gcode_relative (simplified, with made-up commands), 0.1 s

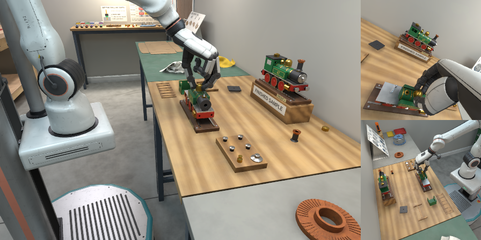R 487 -166 981, 1 1 -100, 86 -50 0, 16, tips 21 48 176, 34 85 178, 8 85 177, -14 61 79, -31 59 72. Base. Camera 89 -829 1260, 39 79 -48, 90 -44 1

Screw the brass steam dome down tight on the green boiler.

G91 G1 X0.0 Y0.0 Z0.0 A-0.1 B0.0 C-4.3 S1.2
